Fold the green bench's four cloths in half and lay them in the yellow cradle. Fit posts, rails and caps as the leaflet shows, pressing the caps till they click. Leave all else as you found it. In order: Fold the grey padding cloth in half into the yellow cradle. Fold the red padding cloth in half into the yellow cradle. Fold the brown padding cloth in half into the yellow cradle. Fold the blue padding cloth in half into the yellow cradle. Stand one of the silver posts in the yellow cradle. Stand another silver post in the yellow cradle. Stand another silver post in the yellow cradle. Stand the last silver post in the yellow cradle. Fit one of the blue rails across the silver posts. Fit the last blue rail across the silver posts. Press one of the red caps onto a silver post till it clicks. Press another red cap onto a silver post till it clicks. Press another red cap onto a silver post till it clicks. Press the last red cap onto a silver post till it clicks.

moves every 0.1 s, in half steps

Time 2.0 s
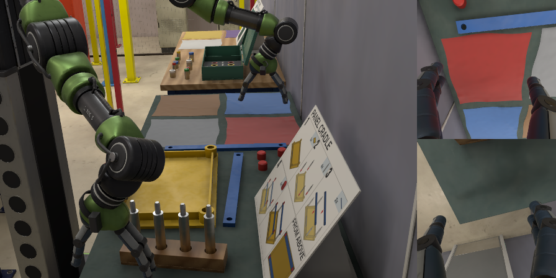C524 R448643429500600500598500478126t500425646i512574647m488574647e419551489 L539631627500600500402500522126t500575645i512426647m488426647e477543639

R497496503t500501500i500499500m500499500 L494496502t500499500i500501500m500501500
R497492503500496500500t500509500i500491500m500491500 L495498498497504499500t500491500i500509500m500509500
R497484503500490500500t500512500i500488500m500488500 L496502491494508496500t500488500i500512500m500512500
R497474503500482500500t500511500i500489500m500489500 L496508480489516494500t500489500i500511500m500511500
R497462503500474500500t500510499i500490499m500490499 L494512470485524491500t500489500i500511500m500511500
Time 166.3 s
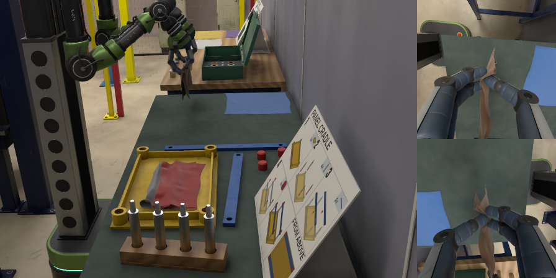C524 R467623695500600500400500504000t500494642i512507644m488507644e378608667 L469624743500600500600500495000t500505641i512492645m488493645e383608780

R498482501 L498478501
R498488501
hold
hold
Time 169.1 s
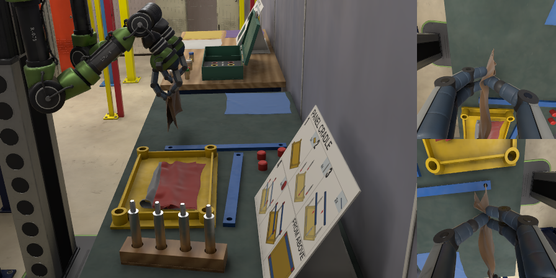C524 R460622610500600500400500504000t500494642i512507644m488507644e373608583 L462622659500600500600500495000t500505641i512492645m488493645e377608694

B497426500
B497427501
B497428501
R498498501 B498430500
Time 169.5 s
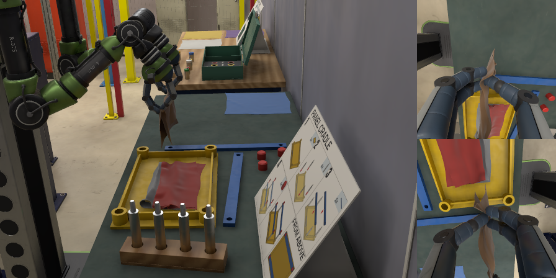C524 R457622580500600500400500504000t500494642i512507644m488507644e370608552 L459622628500600500600500495000t500505641i512492645m488493645e374608664

B498433500
B498437500
B498441500
B498445500
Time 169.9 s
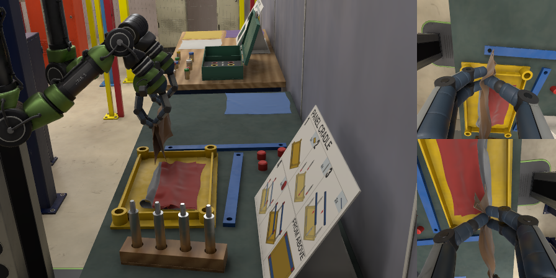C524 R455622553500600500400500504000t500494642i512507644m488507644e368608526 L457622601500600501600500495000t500505641i512492645m488493645e372608637

B498450500
B498455500
B499460500
B499466500
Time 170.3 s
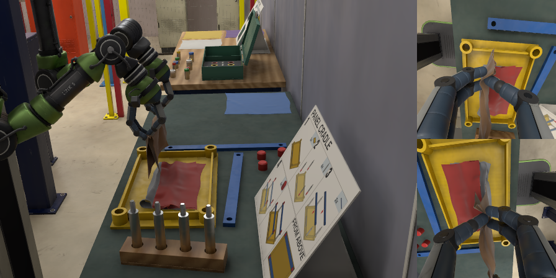C524 R454622533500600500400500504000t500494642i512507644m488507644e366608507 L456622582500600501600500495000t500505641i512492645m488493645e370608618

B499472500
B499479500
B499486500
B500493500
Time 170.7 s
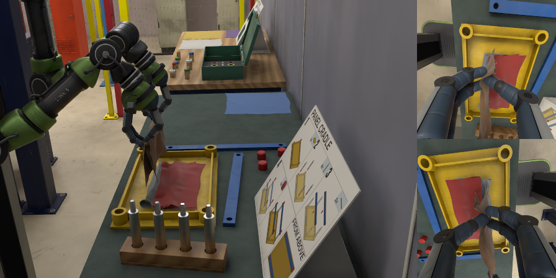C524 R453622524500600500400500504000t500494642i512507644m488507644e366608497 L455622573500600501600500495000t500505641i512492645m488493645e370608609

hold
hold
hold
hold
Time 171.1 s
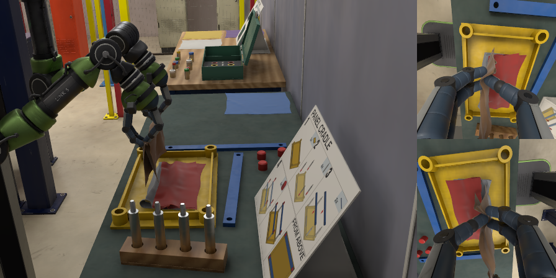C524 R453622524500600500400500504000t500494642i512507644m488507644e366608497 L455622573500600500600500495000t500505641i512492645m488493645e370608608

hold
hold
hold
hold
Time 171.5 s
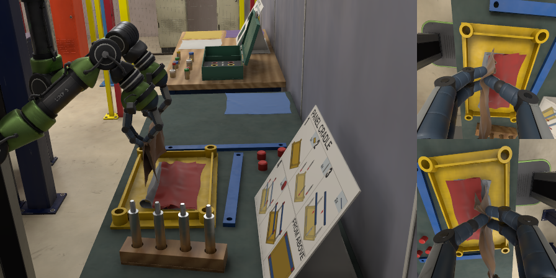C524 R453622524500600500400500504000t500494642i512507644m488507644e366608497 L455622573500600500600500495000t500505641i512492645m488493645e370608608

hold
hold
hold
hold
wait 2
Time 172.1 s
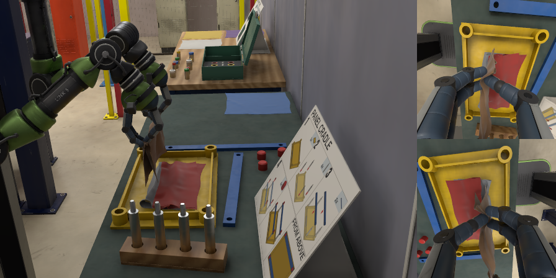C524 R453622524500600500400500504000t500494642i512507644m488507644e366608497 L455622573500600500600500495000t500505641i512492645m488493645e370608608

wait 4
R496504495 L496504495
R493510490 L493510490
R491518484 L491518484
R490524481 L490524481500498500500
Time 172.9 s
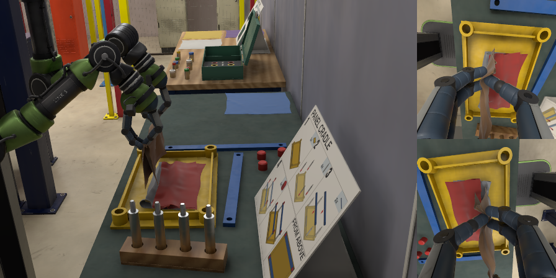C524 R453623523500600500400500504000t500494642i512507644m488507644e364608496 L454624571500600500600500495000t500505641i512492645m488493645e369608609

R490532481501500502500 L490530481499498503500
R490538482 L492536482
R495542487500500504500 L495540487500498504500
R499546492500500506500 L500544494500500506500
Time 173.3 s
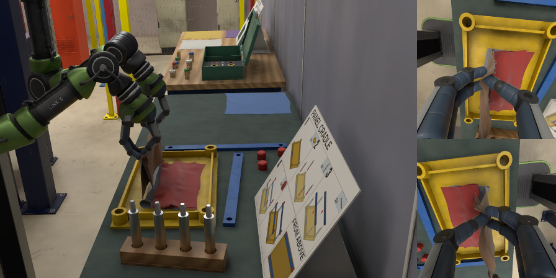C524 R451629520498600500400498504000t500494642i512507644m488507644e360608495 L453630568499600500600501496000t500505641i512492645m488493645e368608609

R506542498499500509500 L506540498500500511500
R511538500500500511500 L513536499499500513500
R523528499499500513500 L526526500500500515500
R534520499500500515500 L537518500500500515500
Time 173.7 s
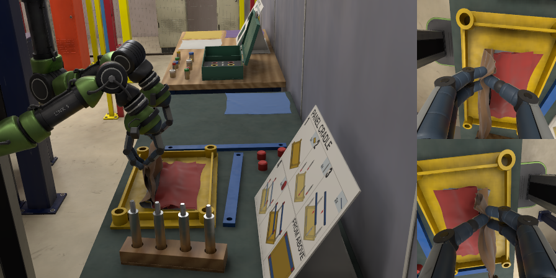C524 R453636519492600500400492504000t500494642i512507644m488507644e362608496 L455636568491600500600509496000t500505641i512492644m488493645e371608608

R543514499500500515500 L545512498500500515500
R548510499502500514500 L547510498500500515500
R547510498501500513500 L545510498501500513500
R547510498501500513500 L545512498500500511500
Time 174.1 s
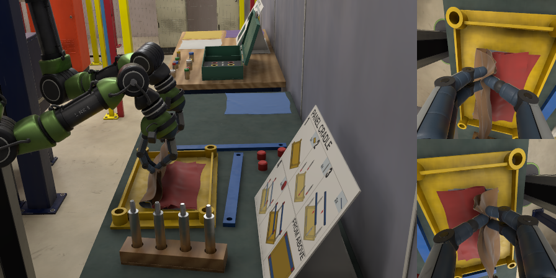C524 R460638519484599501401484504000t500494642i512507644m488507644e373608499 L462638568483599501599517496000t500505641i512492644m488493645e381607603

R545512498500500511500 L543512499500500511500
R542514497500500511500 L543514499500500511500
R541516500500500511500 L541516500500500511500
R540518498500500511500 L540520498500500511500
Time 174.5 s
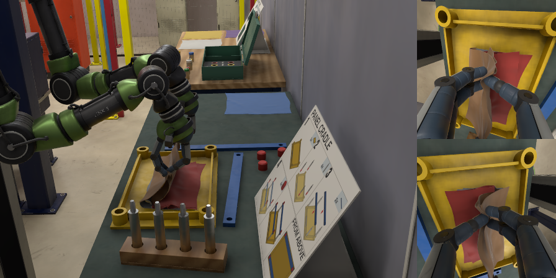C524 R467640519477597501403477504000t500494642i512507644m488507644e383606501 L469640567477597501597523496000t500505641i512492644m488493644e390606600

R540522498500500511500 L539522499500500511500
R538526497500500511500 L536526498500500511500
R534528499500500511500 L534528499500500511500
R532530499500500511500 L532530499499500509500
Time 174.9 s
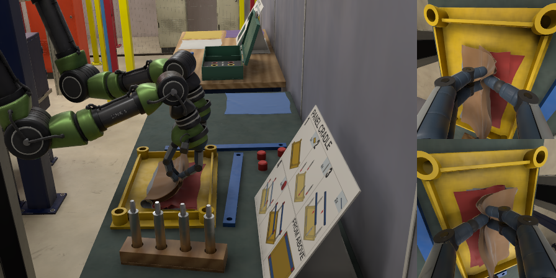C524 R475645518469595501405469504000t500494642i512507644m488507644e392604502 L477645567469595501595531496000t500505641i512493644m488493644e398604597

R532530499499500509500 L532530499501500508500
R530532500501500508500 L530530500500500506500
R528532499500500506500 L528530499500500506500
R523530499 L522530500500500504500
